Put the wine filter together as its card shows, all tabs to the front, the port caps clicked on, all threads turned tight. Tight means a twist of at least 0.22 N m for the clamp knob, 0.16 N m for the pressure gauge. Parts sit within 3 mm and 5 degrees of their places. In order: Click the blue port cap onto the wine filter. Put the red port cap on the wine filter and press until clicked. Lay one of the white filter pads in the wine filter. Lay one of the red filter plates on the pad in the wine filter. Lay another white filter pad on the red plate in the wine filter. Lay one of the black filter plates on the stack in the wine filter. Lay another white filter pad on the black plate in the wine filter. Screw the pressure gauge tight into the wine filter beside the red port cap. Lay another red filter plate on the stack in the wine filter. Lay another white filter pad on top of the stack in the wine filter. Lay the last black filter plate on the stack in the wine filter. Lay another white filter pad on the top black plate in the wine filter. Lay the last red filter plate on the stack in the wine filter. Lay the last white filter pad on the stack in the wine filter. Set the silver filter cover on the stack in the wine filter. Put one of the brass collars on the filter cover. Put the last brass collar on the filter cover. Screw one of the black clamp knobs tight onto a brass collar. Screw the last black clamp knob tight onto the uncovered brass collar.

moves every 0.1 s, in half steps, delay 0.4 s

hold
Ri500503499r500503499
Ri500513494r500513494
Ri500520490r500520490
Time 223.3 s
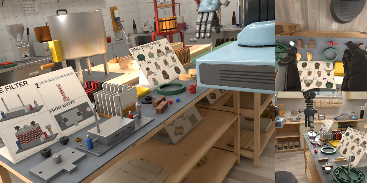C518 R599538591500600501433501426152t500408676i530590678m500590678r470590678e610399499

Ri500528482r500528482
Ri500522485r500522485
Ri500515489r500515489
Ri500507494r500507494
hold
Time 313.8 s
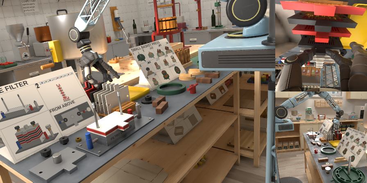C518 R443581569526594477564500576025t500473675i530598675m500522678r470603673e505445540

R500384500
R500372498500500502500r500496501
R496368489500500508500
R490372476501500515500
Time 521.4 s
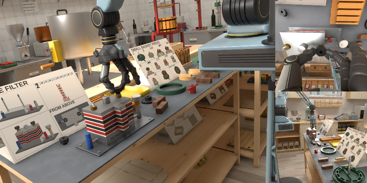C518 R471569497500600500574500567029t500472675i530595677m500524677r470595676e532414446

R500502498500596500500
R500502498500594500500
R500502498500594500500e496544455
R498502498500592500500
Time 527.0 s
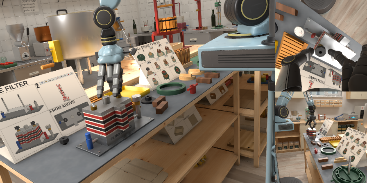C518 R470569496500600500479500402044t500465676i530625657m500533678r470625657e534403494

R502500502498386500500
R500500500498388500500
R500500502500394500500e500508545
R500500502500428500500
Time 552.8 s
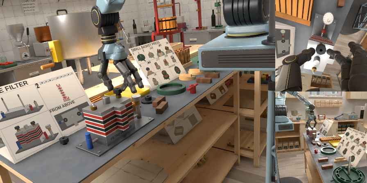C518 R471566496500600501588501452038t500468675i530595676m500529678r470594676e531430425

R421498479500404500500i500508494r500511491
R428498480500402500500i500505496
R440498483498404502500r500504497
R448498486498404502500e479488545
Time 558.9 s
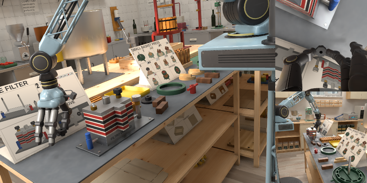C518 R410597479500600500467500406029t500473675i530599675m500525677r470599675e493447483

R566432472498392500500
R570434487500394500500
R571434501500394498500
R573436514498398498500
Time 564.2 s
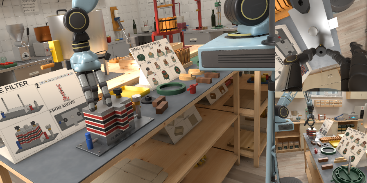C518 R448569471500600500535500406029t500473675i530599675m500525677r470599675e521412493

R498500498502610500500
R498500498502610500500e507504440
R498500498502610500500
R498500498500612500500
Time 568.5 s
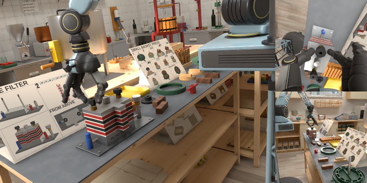C518 R448569471500600500413500549040t500467675i530605672m500530677r470605672e526414459

R502498500498394498500i500503498
R502500502498394500500i500505496
R502500502498394500500i500503497r500501499
R502500500500394500500e494500542
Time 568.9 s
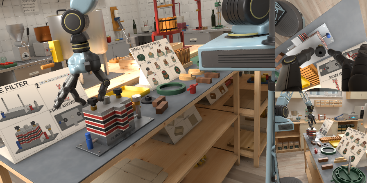C518 R448569471499600501406500466043t500466676i530621660m500532678r470622659e525412469

R500500500500394500500
R502500500500394500500
R502500502500394500500
R502500502498396498500
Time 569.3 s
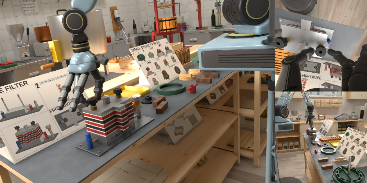C518 R448569471500600500456500410043t500466676i530625657m500532678r470624658e523412480

R500500500498396498500
R500500502500394500500e493508546
R500500502500394500500
R502500500500394500500
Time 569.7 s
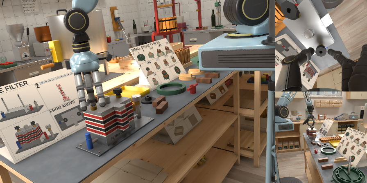C518 R448569471499600501530501405043t500466676i530625657m500532678r470624657e522412489

R500500502498402500500
R500500502498436500500
hold
R500500498500496500500
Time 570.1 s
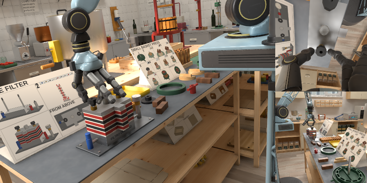C518 R448569471500600501587500451043t500466676i530625657m500532678r470624657e520414499

hold
hold
R502498500500502500500t500502500m500498500
R502498498500504500500t500505500m500495500
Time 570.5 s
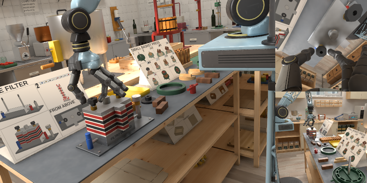C518 R448569471500600500599500488043t500466676i530625657m500532678r470624657e519416507

R500500500500506500500
R500500500500508500500t500505500m500495500
R500500500500526500500t500505500m500495500
R500500498500548500500t500502499m500497499e506492471
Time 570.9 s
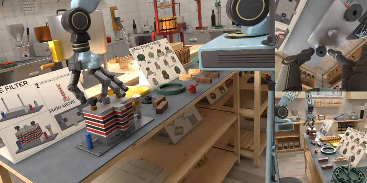C518 R448569471500600500599500487042t500466676i530625657m500531678r470624657e519416507

R500500500500576500500t500509497i500495504m500485495r500496504
R500500498500596500500t500516494i500493506m500474490r500493506
R500498500500606500500t500520493i500493506m500469487r500493506
R500498498502608500500t500521493i500492506m500469487r500492506
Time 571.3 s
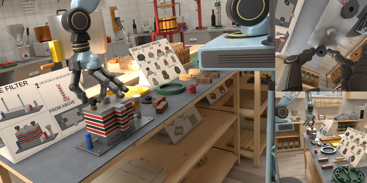C518 R448569471500600500597500474033t500471676i530625657m500527678r470624657e519415506

R500498498502608500500i500492506r500492506e509490443
R500498498502608500500t500520493i500492506m500471488r500492506
R498498498500608500500t500519493i500492505r500492505
R498498498500608500500i500492505m500473489r500492505
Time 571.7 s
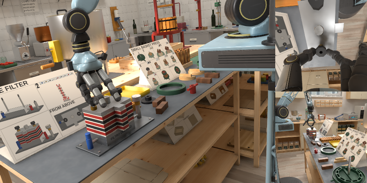C518 R448569471500600500566500425030t500472675i530619661m500525678r470619662e521413497

R498498498502608502500i500492505r500492505e508498445
R498498498502608500500t500518494i500492505r500492504
R498498498500608500500i500492504m500474490r500494503
R498498498500608500500r500496502e508504445
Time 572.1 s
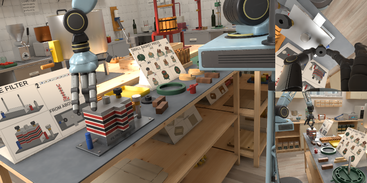C518 R448569471500600500485500401029t500472675i530608669m500525677r470608669e522412486

R498498498502608500500m500475490r500496502
R498498498502608500500i500497501r500496502
R498498498500608500500
R498498498500610502500
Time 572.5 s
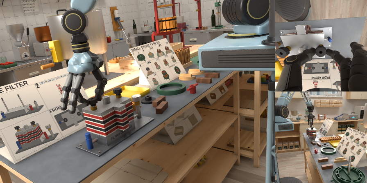C518 R448569471500600500420500440029t500472676i530599675m500524677r470600674e523412476

R498500498502610500500
R498498498502608500500t500518494m500476491r500498500e507514440
R498498498500606500500
R498500498500606500500
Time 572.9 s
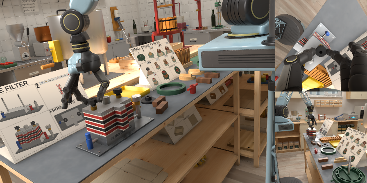C518 R448569471500600500401500512029t500472676i530595676m500524677r470596676e525413466

R498500498500604500500
R498500498502604500500e507522440
R498500498502602500500t500517494m500476491
R498500498500574500500
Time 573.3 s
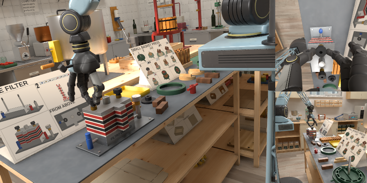C518 R448569471500600500431500572029t500472676i530595676m500525678r470594676e526416455

R498498500500534500500t500515495m500476491
hold
hold
R500500500500500500500
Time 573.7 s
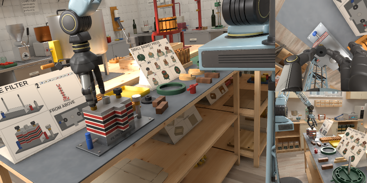C518 R448569471500600501505499600029t500473675i530595676m500526678r470594676e527420444

hold
hold
hold
hold
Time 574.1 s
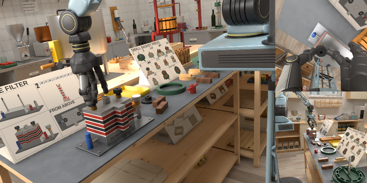C518 R448569471500600501513499599030t500473675i530595676m500526678r470594676e528421442

R498500500500496500500t500508498m500487496
R498500500500494500500t500501500m500499500
Rt500499500m500501500
R498500502498494500500
R500500502498482500500t500499500
R500500502500466500500t500498500i500502499m500500499r500502499
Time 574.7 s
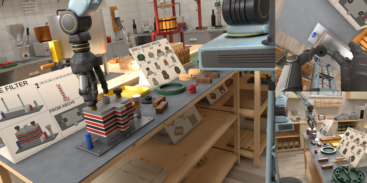C518 R448569471500600501513499599030t500473676i530595676m500526678r470594676e528421442

R500500500500438500500t500495500i500504498m500504500r500504498
R500500500500410500500t500493500i500515492m500505500r500517491
R500500502500396500500t500495500i500520488r500520489
R502500502500394500500i500519488r500517490e495484550
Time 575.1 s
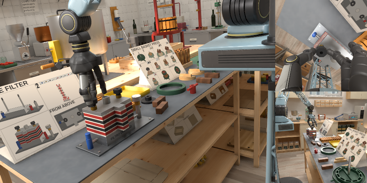C518 R448569471500600500508500600034t500471676i530595676m500528678r470594676e528420443

R502498498498394500500i500515489r500515489
R502498500498394500500i500510492r500511492
R500498502500394500500
R500500500500394500500r500504497
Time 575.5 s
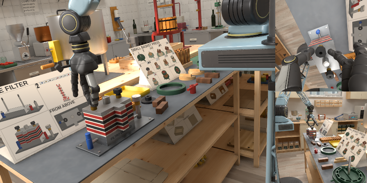C518 R448569471500600501445499583044t500465676i530611667m500532678r470611667e526417451

R500500498500394500500i500502499e491492545
R500500500498394500500
R502498500498394498500
R502500500500394498500
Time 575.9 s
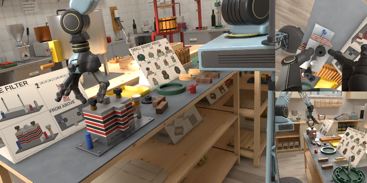C518 R448569471500600500405499532045t500465676i530623658m500533678r470623658e525414462

R500500500500394500500
R502500500500394500500e495498546
R502498502498394500500
R502500500498394500500
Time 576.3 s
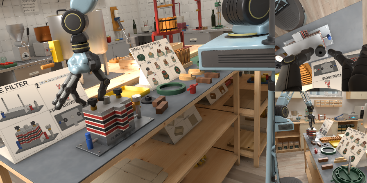C518 R448569471500600500410500457045t500465676i530625657m500533678r470625657e524412472

R500500502498394500500
R502500502500394500500e494504544
R502500500500394500500
R502500500500394500500
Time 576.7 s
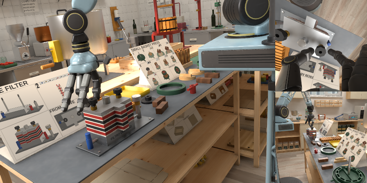C518 R448569471500600501464501407045t500465676i530625657m500533678r470625657e523412482

R500500502500396498500
R500500502500396498500
R500500500498394500500
R502500500498400500500e493510548
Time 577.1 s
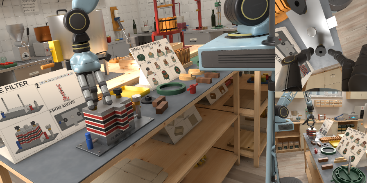C518 R448569470500600500548501412045t500465676i530625657m500533678r470625657e521413492

R500500502498436500500
R500500500500476500500
hold
hold
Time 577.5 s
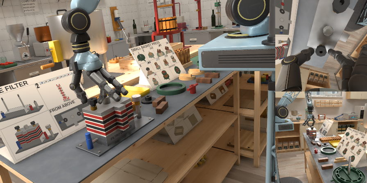C518 R448569471500600501592500460045t500465676i530625657m500533678r470625657e519415503

Rt500502500m500498500
R500498500500502500500t500505500m500495500
R500498500500504500500m500495500
R500500500500510500500t500505500m500495500
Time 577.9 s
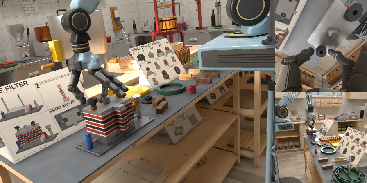C518 R448569471500600501599500487045t500465676i530625657m500533678r470625657e519416507

R500500500500526500500t500505500m500495500
R500500498500548500500t500505500m500495500
R500500498500576500500t500504499m500493498
R500500498500596502500t500511496i500496503m500481493r500497503
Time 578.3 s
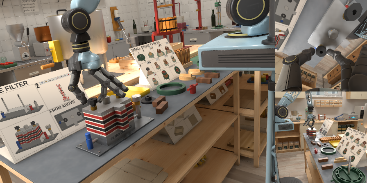C518 R448569471500600501599500485037t500469676i530625657m500529678r470625657e519415506

R500500498500606502500t500519493i500493506m500471488r500492506
R500500498500608500500t500518494i500493506m500472489r500491508e509490443
R500498498500608500500t500519493i500492506m500472489r500492506
R498498498502608500500t500518494i500492506r500492506
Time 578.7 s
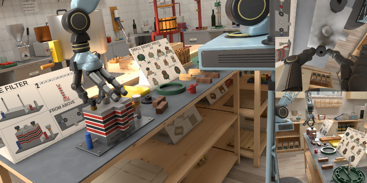C518 R448569471500600500585500447032t500471676i530625657m500527678r470625657e519415502

R498498498502608500500i500492506m500474490r500492506
R498498498500608500500i500492505r500492505
R498498498500610500500i500492505r500492505
R498498498500608500500t500518494i500493504m500475490r500495503
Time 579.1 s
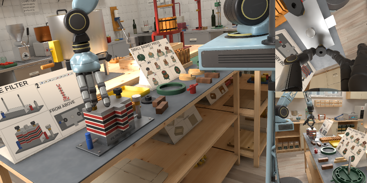C518 R448569471500600500524500403030t500472676i530615665m500525678r470615665e521412491

R498498498500608500500t500517494i500493504r500494503e508502445
R498498498500608500500i500494503m500476491
R498498498502608500500
R498498498502608500500i500496502r500496502
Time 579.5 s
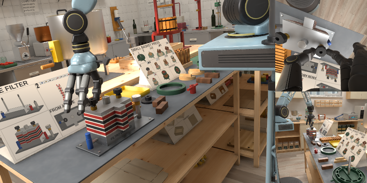C518 R448569471500600500449500414030t500472676i530606671m500525678r470605671e522412482

R498498498502608500500i500496502r500496502
R498498498500608500500
R498498500500608502500e508510445
R498500498500610502500
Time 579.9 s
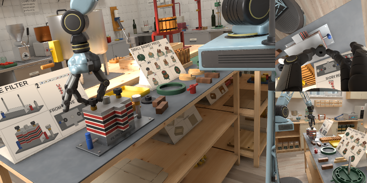C518 R448569471500600500403500474030t500471676i530599674m500525678r470600674e524413471

R498500498502608500500
R498498498500606498500i500498500r500498500
R498498498500604500500
R498500500500604500500
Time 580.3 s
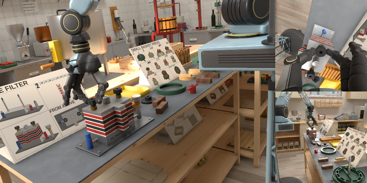C518 R448569471500600500413500549030t500471676i530596676m500525678r470597676e525414461

R498498500502602500500e507524442
R498498498502574500500
R498498498500534500500
hold
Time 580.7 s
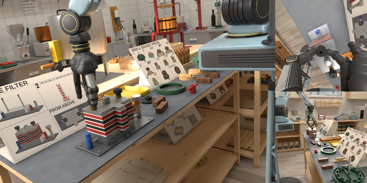C518 R448569471500600500462500592030t500472676i530594676m500525678r470595676e526417450

hold
R500500500500500500500t500515495m500475491
hold
hold
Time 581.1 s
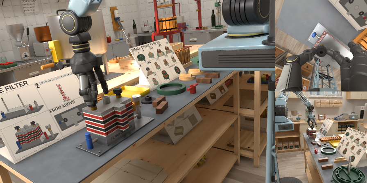C518 R448569471500600500513500599030t500473675i530594676m500526678r470595676e528421442

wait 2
R498500500500496500500t500508498m500487496
R498498500500494500500t500501500m500499500
Rt500499500m500501500
R498500502500494500500
R500500502500482500500t500499500m500500499
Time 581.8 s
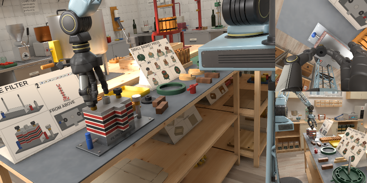C518 R448569471500600500514500599030t500473675i530594676m500526678r470595676e528421442

R500500502500466500500t500499500i500502499r500502499
R500500502498438500500t500495500i500504498m500504500r500504498
R500500500498412500500t500494500i500517491m500505500r500516491
R502500500500396500500i500520489m500504500r500520489
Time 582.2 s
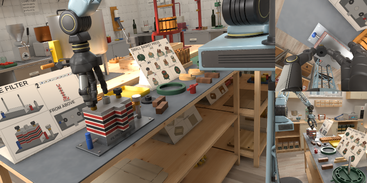C518 R448569471500600501511499599034t500471676i530594676m500528679r470595676e528420442

R502500500500392500500i500517490r500517490e495484548
R500498500500394500500i500513491r500512492
R500500500500394500500i500510492r500510492
R500498500498394500500i500508493
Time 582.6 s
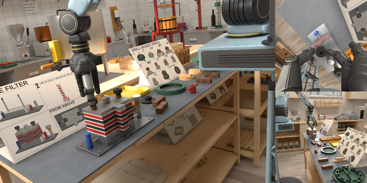C518 R448569471500600500471500596040t500468676i530599674m500531678r470600673e527418449

R502498500498394498500r500505495
R500500500500394500500i500503498r500503498
R500500500500394500500e493494546
R502500500498394500500
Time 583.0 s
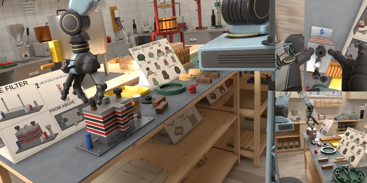C518 R448569471500600501413499549044t500465676i530619661m500533678r470619662e526415459

R502498500498394500500
R502500502500394500500
R502500500500394500500
R502500500500394498500e492500543
